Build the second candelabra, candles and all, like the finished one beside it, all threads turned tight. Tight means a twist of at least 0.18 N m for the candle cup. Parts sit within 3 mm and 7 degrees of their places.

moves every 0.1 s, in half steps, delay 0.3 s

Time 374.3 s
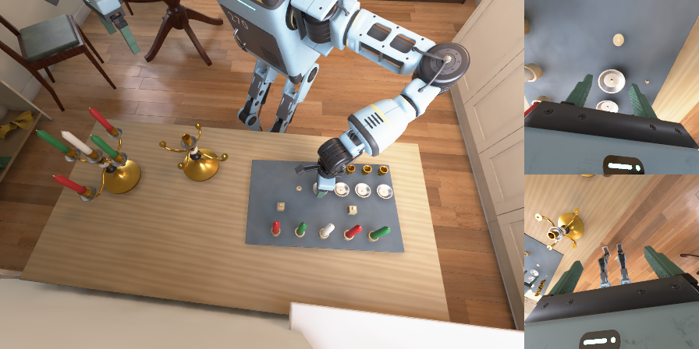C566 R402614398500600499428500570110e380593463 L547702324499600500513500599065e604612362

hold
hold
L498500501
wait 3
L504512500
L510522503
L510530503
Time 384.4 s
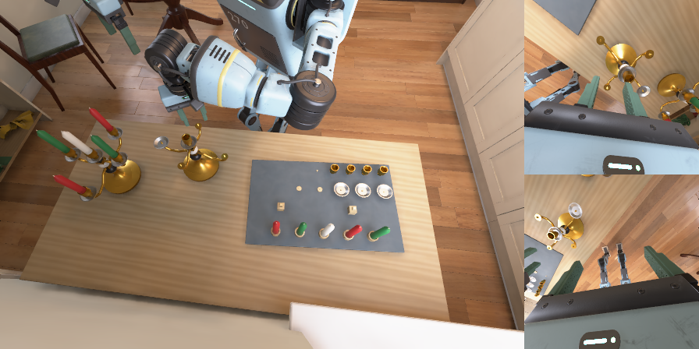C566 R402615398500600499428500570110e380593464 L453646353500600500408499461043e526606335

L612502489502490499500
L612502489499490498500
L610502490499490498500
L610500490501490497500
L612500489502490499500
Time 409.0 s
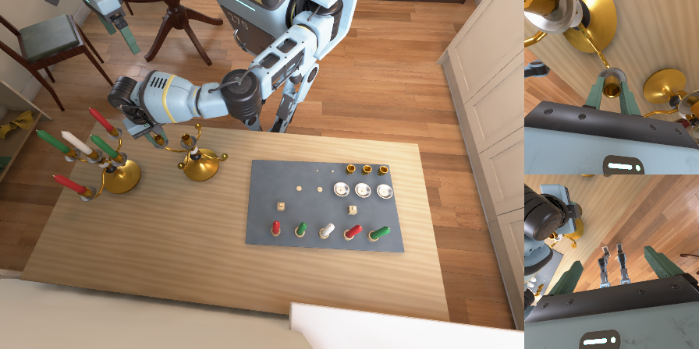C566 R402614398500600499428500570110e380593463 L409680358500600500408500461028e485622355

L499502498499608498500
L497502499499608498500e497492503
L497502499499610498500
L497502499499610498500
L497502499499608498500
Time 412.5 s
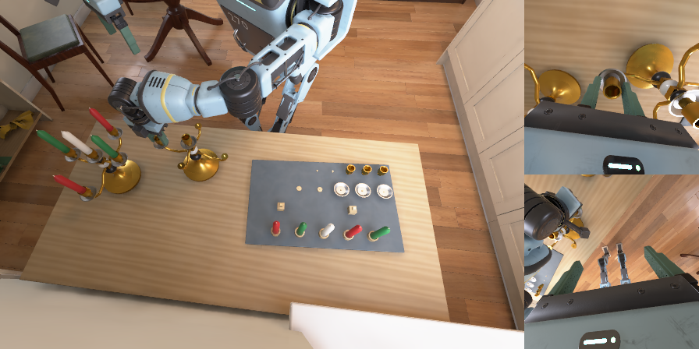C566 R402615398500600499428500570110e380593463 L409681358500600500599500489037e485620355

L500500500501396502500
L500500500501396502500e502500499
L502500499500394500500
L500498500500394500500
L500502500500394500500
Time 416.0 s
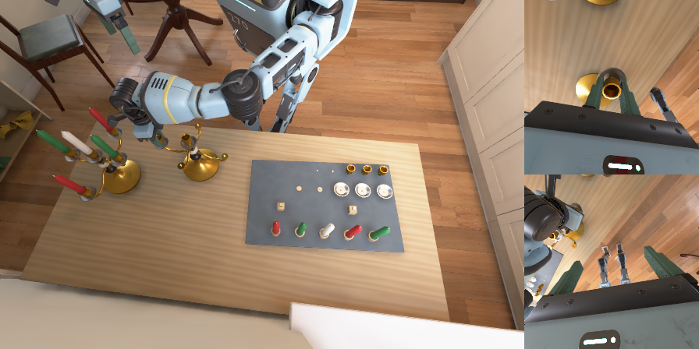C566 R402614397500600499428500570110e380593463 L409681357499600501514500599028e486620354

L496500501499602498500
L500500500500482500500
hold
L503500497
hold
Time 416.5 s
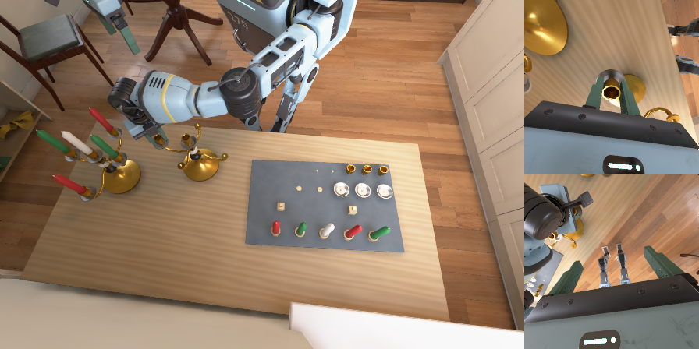C566 R402615398500600499428500570110e380593464 L408681358500600500572500569028e485621355

hold
L503500497500514500500e503492497
L503500497500530500500
L503500497500536500500
L503500497500534500500
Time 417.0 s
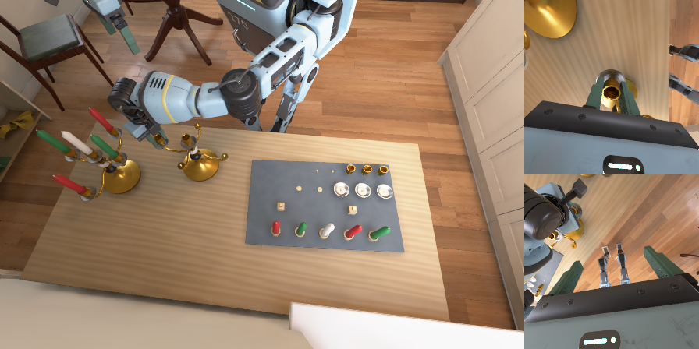C566 R402615398500600499428500570110e380593464 L408681358500600501562499579027e485621355

L503500497500522500500
hold
hold
hold
hold
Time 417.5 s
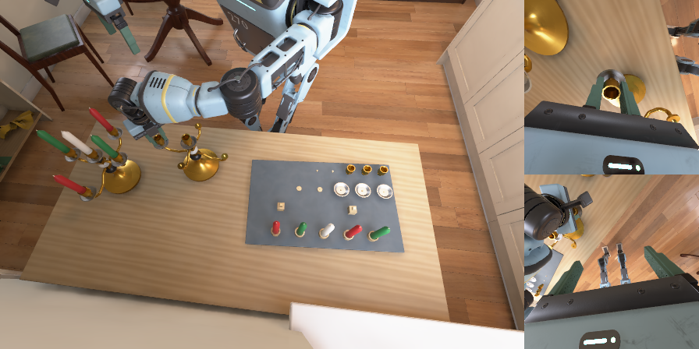C566 R402615398500600499428500570110e380593463 L408681358500600501579500561027e485621355

L503500497500502500512
hold
hold
hold
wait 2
L500486500
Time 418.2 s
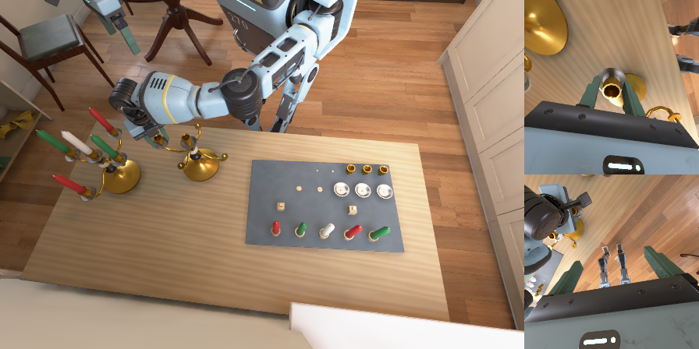C566 R402615397500600499428500570110e380593463 L409681357500600501580500560039e485621354

L500468500500498500500
L502442499498492501500
L506424498498484501500
L519412495500472500500e518450485
L536414493500466500500e534450476
L555432487500462500500
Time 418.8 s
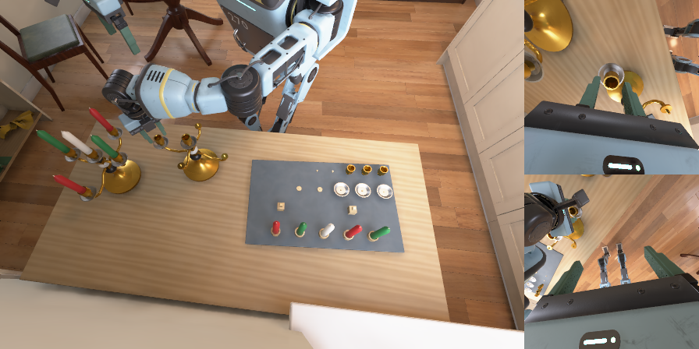C566 R402615397500600499428500570110e380593463 L409671357499600500577500563039e486617354

L573456483500462500526
L590486478500464500500
L600502476500466500500
L605520477502468499500e601510457
L605528477502470499500e604512464
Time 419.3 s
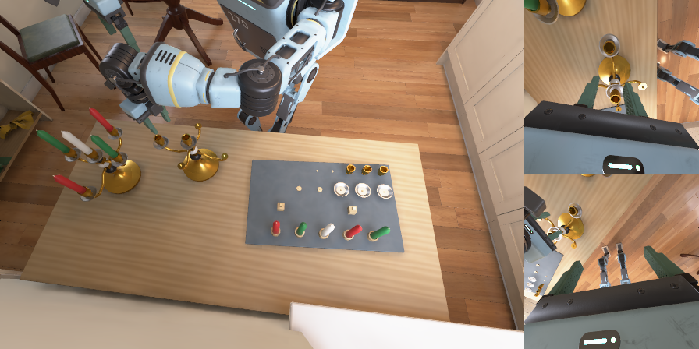C566 R402615398500600499428500570110e380593464 L423654354499600500553501585050e496607346

R500500500 L605532477500470500500e601516472
L603532478500472500500e604516479
L602532476500472500500e605516488
L604530475500472500500e606514496
L605532477502472499500e604514503
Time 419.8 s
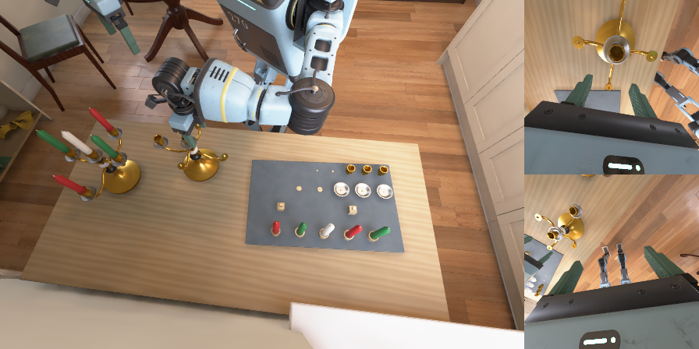C566 R402615397500600499428500570110e380593464 L451660348499600500526501597065e524610335

L603532478502470499500e602512510
L603532478499470498500e605510517
L605532477499472498500e606508526
L605532477500472500500
L603532478500472500500
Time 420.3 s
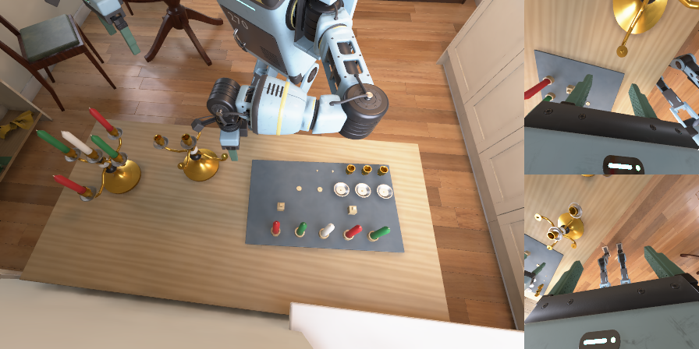C566 R402615397500600499428500570110e380593463 L479668342499600500498500600065e553614334

L603530478502472499500
L603530478502472499500
L605530477500472500500
L605530479499470498500
L605532477499470498500
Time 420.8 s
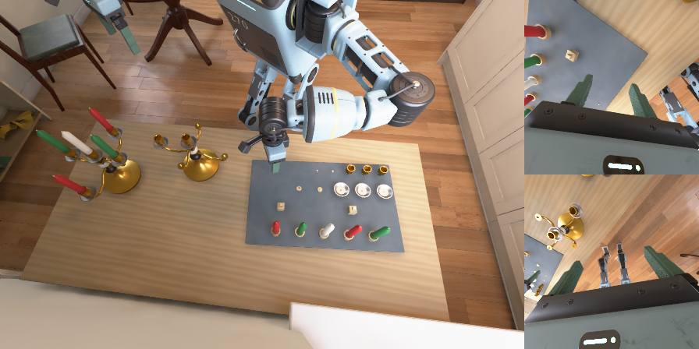C566 R402615397500600499428500570110e380593463 L511678335499600500469500595065e586616346

L603532478500472500500
L603530478500472500500
L603530478500472500500e548492559
L603532478500470500500
L601534478500470500500
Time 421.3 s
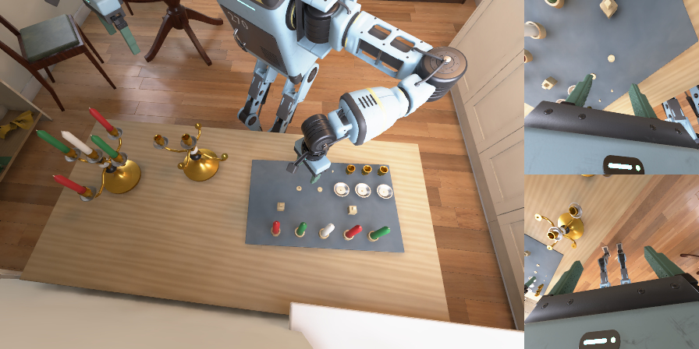C566 R402615397500600499428500570110e380593463 L539686328500600500444500583065e605612363

L590542483502472499500
L572550485500474500500
L541546491499480498500
L516534496499488498500
L502520499500494500500
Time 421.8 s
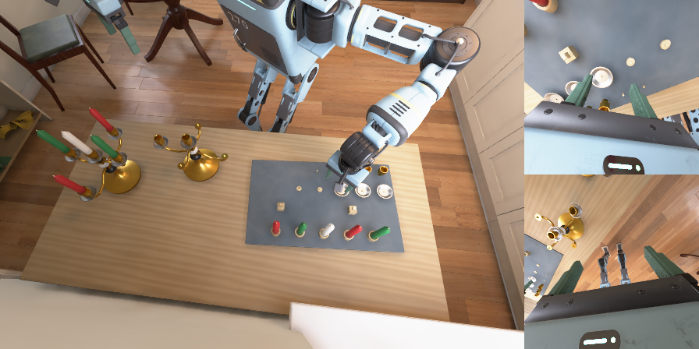C566 R402615398500600499428500570110e380593464 L564697323500600500424500565065e612610373

hold
hold
hold
hold
L501510502
L504520505
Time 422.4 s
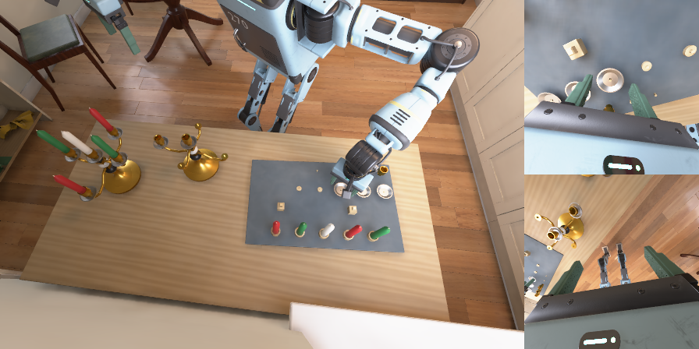C566 R402615398500600499428500570110e380593463 L566702323500600500420500560065e611610372

L506530504e499506496
L505532502e495510491
L503524501e495504491
L501512502e499500498
Le500502500
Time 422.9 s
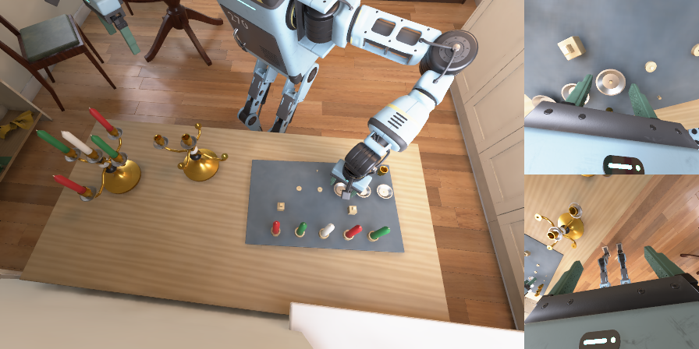C566 R402615398500600499428500570110e380593463 L567706323500600500420500560065e611611371

hold
hold
L500500500500500500483
hold
hold
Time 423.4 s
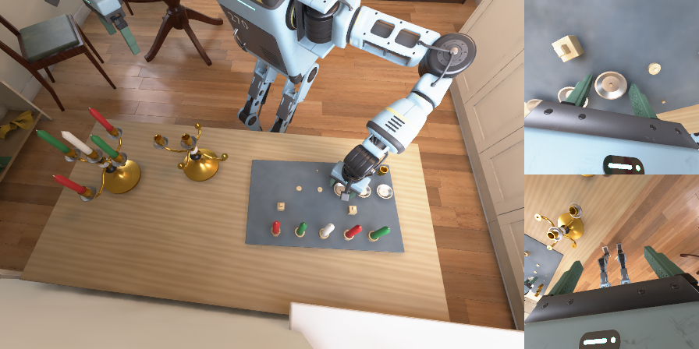C566 R402615398500600499428500570110e380593463 L567709323500600500420500560065e610612370

hold
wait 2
L500486500
L496472500500496500500
L475456503500486500500
L450448509500476500500
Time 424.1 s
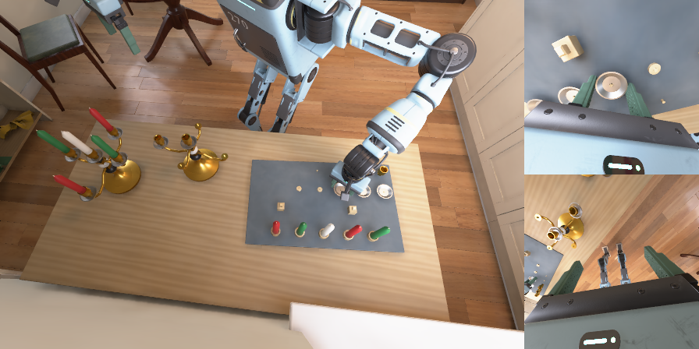C566 R402615397500600499428500570110e380593463 L567709323500600500420500560053e610612370

L423454512498472501500
L403464514498470501500
L394470515500470500500
L394470515500470500500
L395470517499470503500
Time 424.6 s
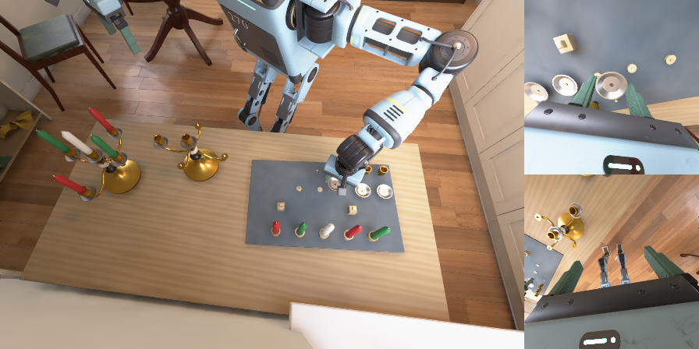C566 R402615398500600499428500570110e380593463 L554697326500600499411500545053e608612367

L395470517499470503500
L395470517501468502500
L393470518500468500500
L395470517500470500500e422506442
L395472517501470502500e413500446
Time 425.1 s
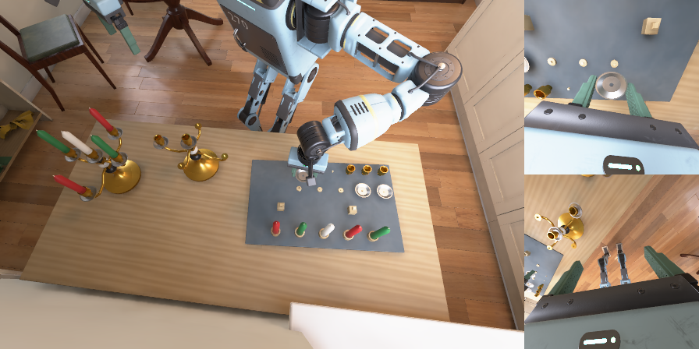C566 R402615398499600499428500570110e380593463 L526689330500600499402500518053e594616352

L395470517499470503500
L395470517499470503500
L395470517501470502500
L397472516501470502500
L401472517500470500500
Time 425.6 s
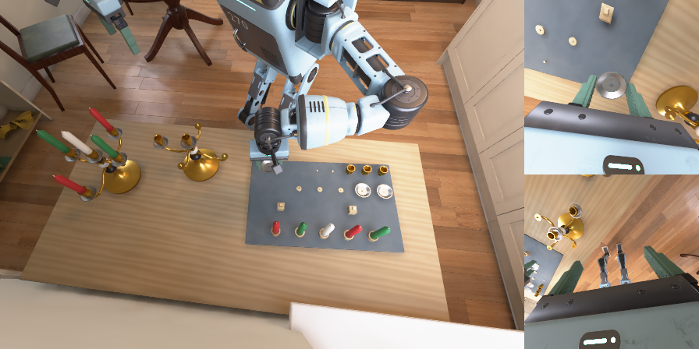C566 R402615397500600499428500570110e380593463 L497681335500600500400500490053e570617338

L410474516500474500500e411490485
L434482513499482503500e435488493
L460488507499488503500
L484496502
hold
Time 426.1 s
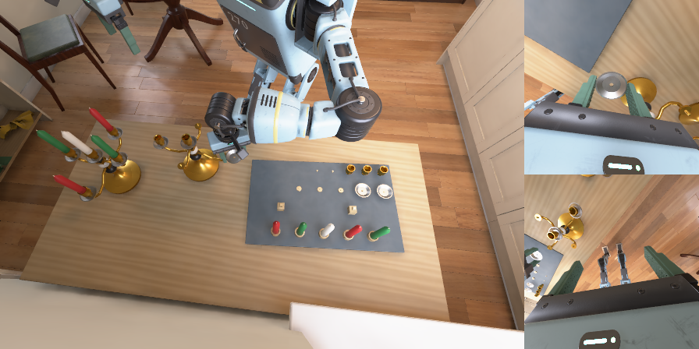C566 R402615397500600499428500570110e380592463 L471674339501600500406501465053e545615333

L500500500500500500500
hold
hold
hold
L497510508
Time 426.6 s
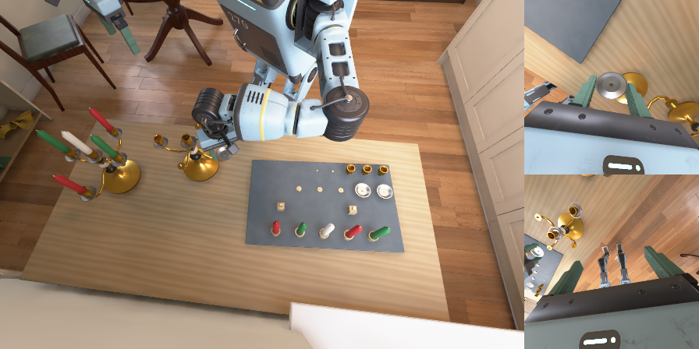C566 R402615398500600499428500570110e380593463 L467673340500600500408500461053e543615333

L492520518
L490528523
L489530521
L492526514
L496520506
L499516503
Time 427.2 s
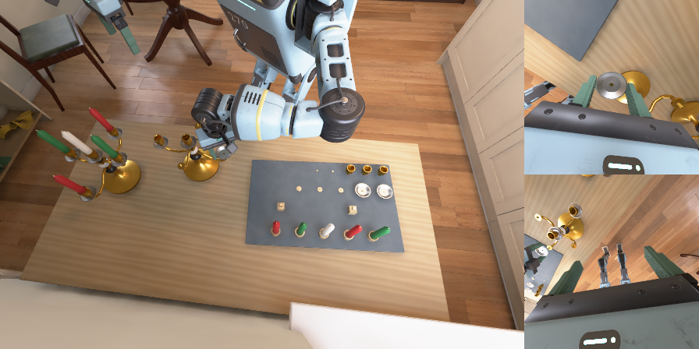C566 R402615398500600499428500570110e380593463 L466677344500600500408500461053e541617333

L500516500
L500514500
L500510500
hold
L500502500
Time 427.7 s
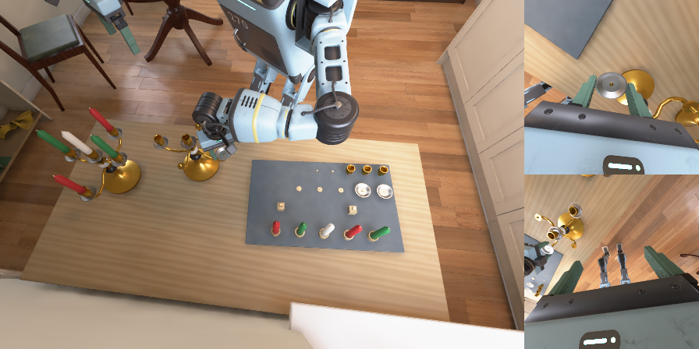C566 R402615397500600499428500570110e380593463 L465682345500600500408500461053e540619333

hold
hold
L500500500500500500512
hold
hold
hold
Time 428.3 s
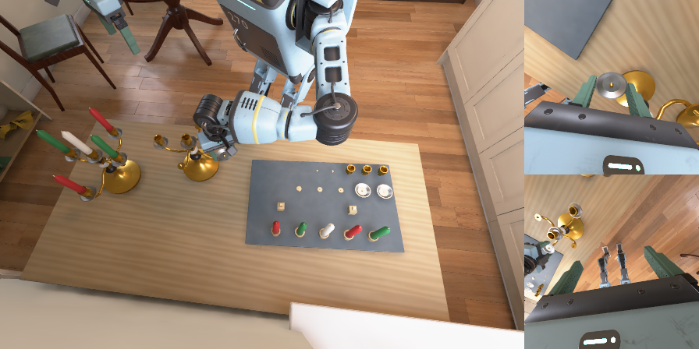C566 R402615397500600499428500570110e380593463 L465684345500600500408500461053e540620333

hold
hold
L500486500
L504468499
L515442499500504500500
L532430499500506500500e534464500
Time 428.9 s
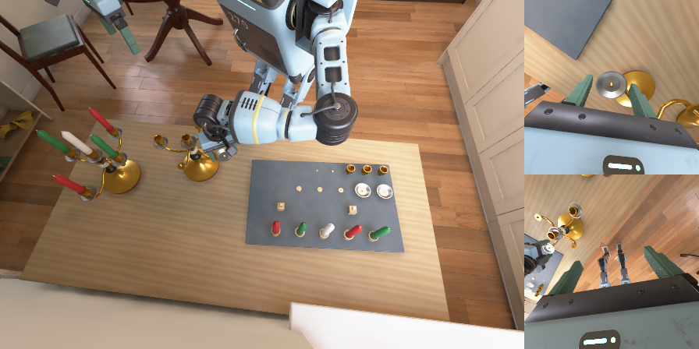C566 R402615397500600499428500570110e380593463 L465683345500600500408500461065e540620333

L566450498500508500500
L595484496499508498478
L607510495499508498500
L607524495502508499500
L606530496502506499500
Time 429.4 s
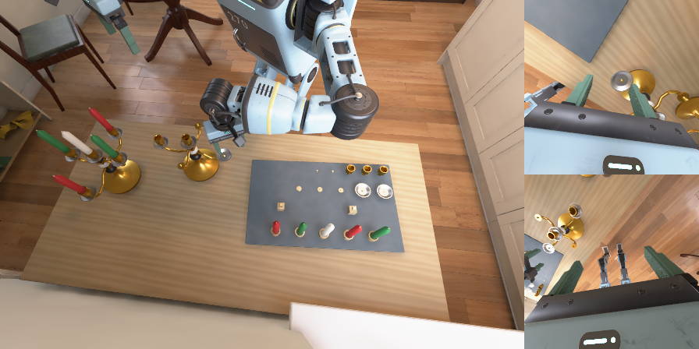C566 R402615398500600499428500570110e380593464 L478670344500600499406500466061e554614334

L606530498499506498500
L608530497499506498500
L608530497502506499500
L607530495502506499500
L606528496499506498500
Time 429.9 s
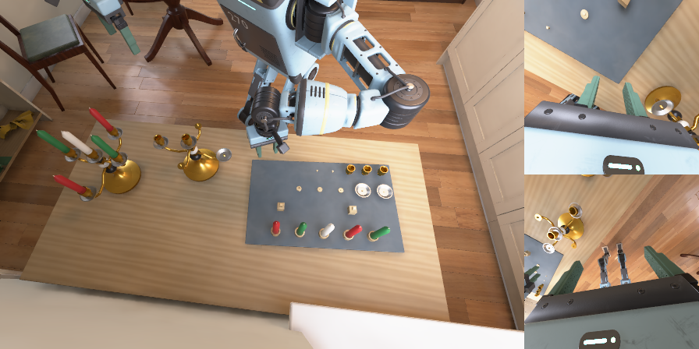C566 R402615397500600499428500570110e380593464 L507677343500600500404500472043e583616345

L606528496499508498500e581490578
L608530497502508499500e571490584
L608530497502506499500e566488588
L608530497499506498500
L606530498499506498500
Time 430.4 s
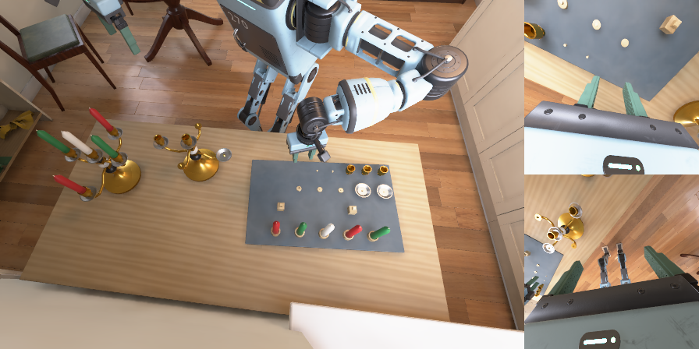C566 R402615398500600499428500570110e380593464 L536685342500600500402500479043e607613366

L606528496502506499500
L599528496502506499500e527486565
L591526497500506500500e519490555
L568518498e513490540
L542510499499502498500e506494521
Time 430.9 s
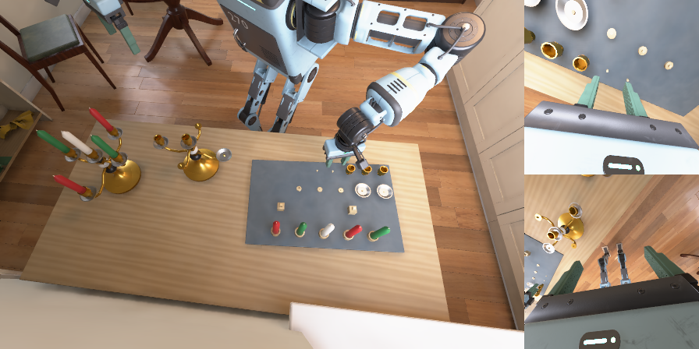C566 R402615398500600499428500570110e380593464 L565693341500600500401500484043e619608386

L519504499
hold
L500500500
hold
hold
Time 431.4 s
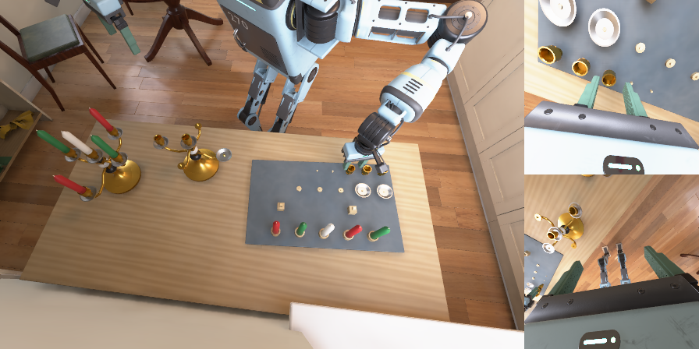C566 R402615397500600499428500570110e380593463 L576696341500600500401500486043e620607392

hold
L501508502
L503518503
L506532504
L504542505
L503538503
L500528500500502500500e498512490
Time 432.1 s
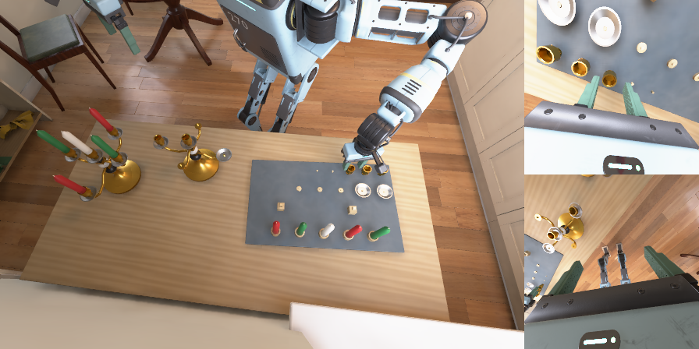C566 R402615398500600499428500570110e380593463 L576698341500600500401500486043e620607392

L500516500
L500508500
hold
hold
L500500500500500500475
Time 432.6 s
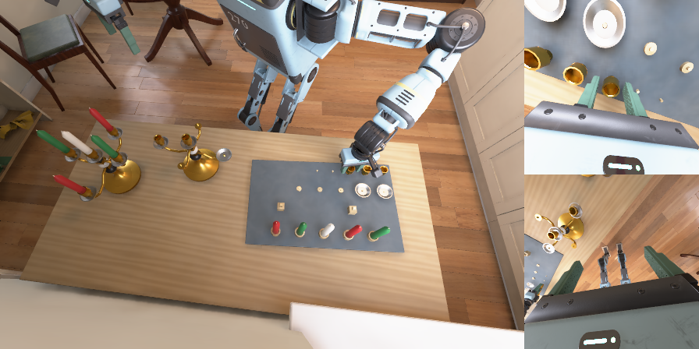C566 R402615397500600499428500570110e380592464 L577706342500600500401500487043e619609388

hold
hold
hold
hold
hold
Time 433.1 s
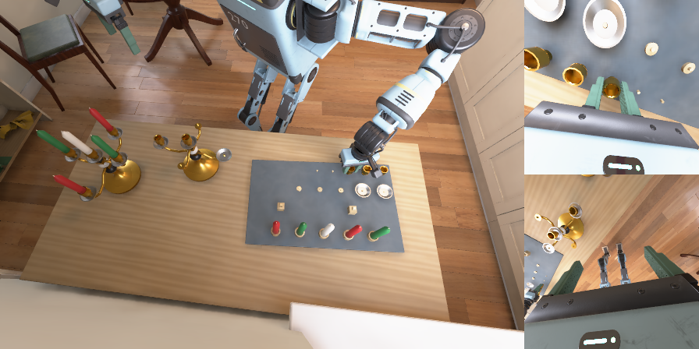C566 R402615398500600499428500570110e380593464 L577707342501600500401501487028e619609388

L500488500
L498472501500498500500
L487454501500492500500
L470444501500486500500
L438452500500482500500
L410466500500480500500e484516453
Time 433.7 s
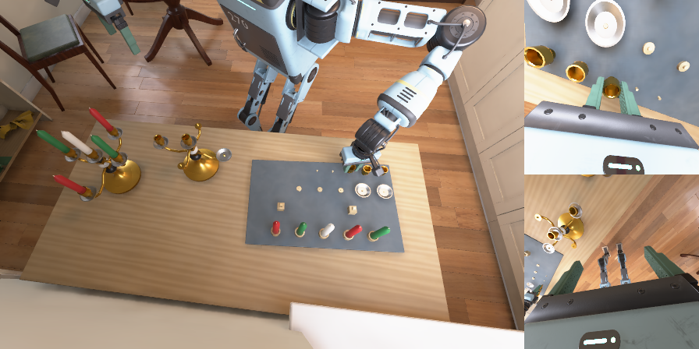C566 R402615397500600499428500570110e380593464 L576701342500600500401500484028e620607390

L395474500500480500500e474524433
L392474499498480501500e467522425
L393474500499480503500e459518421
L393474500499478503500
L393474500499478503500
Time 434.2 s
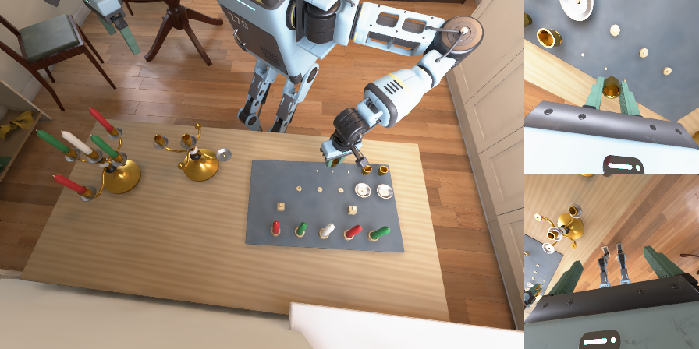C566 R402615397500600499428500570110e380593463 L555692342501600500405501468028e617610382

L391474501499478503500
L393474500500478500500
L393474500500480500500
L394474502501480502500
L394474502499478503500e403500437
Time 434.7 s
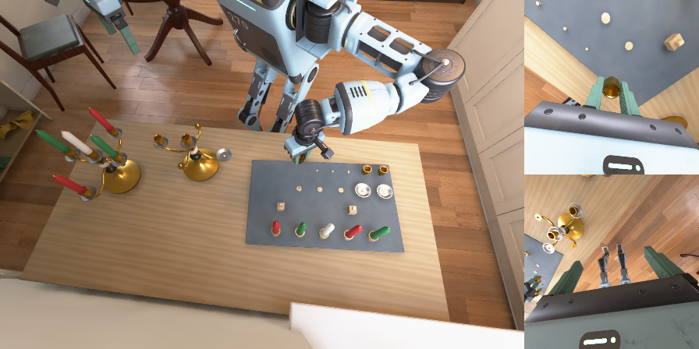C566 R402615397499600499428500570110e380593463 L523684343501600500414501449028e597615355

L394474502499478503500e399496444
L393474500501480502500e396494452
L394474502501480502500e397494460
L396474502500478500500
L400474502500480500500
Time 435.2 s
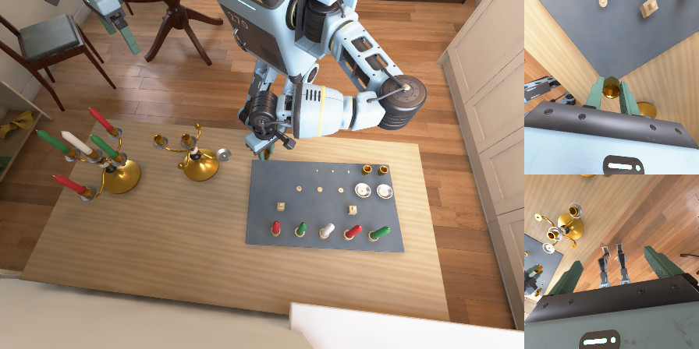C566 R402615398499600499428500570110e380592464 L494678343500600500426500433028e570615338

L409476503499482503500
L434484502499488503500
L461490500500492500500
L483494500
hold
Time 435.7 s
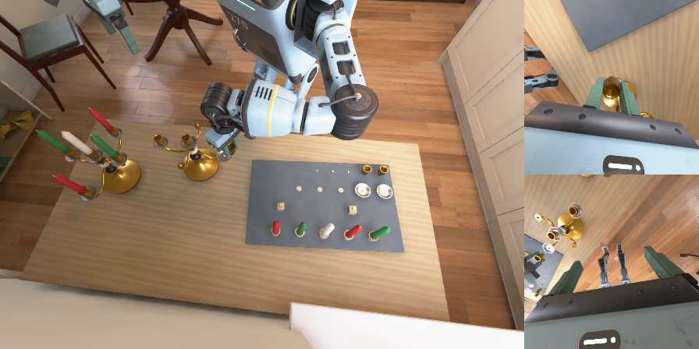C566 R402615398500600499428500570110e380593463 L470672344500600500438500421028e545614333

L500500500
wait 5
L502500499
hold
hold
hold
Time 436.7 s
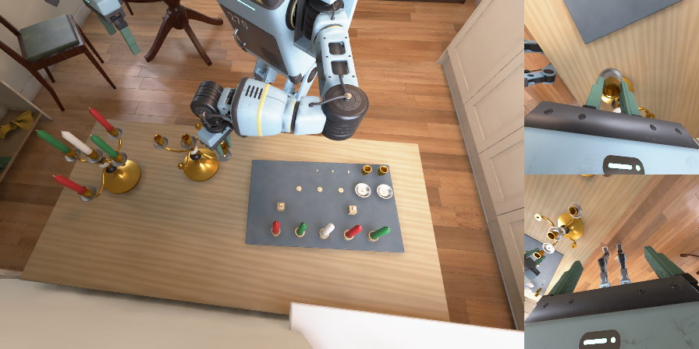C566 R402615397500600499428500570110e380593463 L467671344501600500440500420028e543614333

L495508504
L490516506
L488522507
L491522505
L495520504
L497516503e500500500
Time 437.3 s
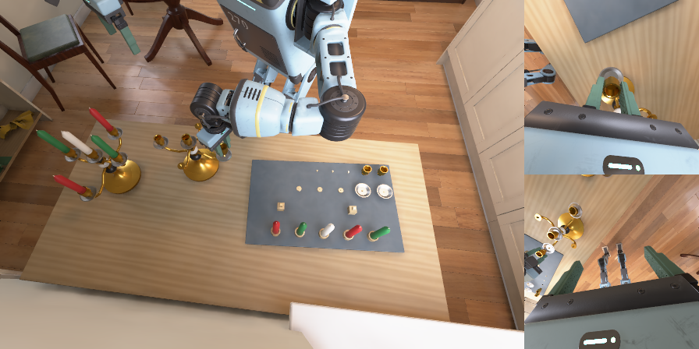C566 R402615397500600499428500570110e380593463 L466674345501600500440501420028e541615333

L498514501
L499510498
L500510500
L500508500
hold
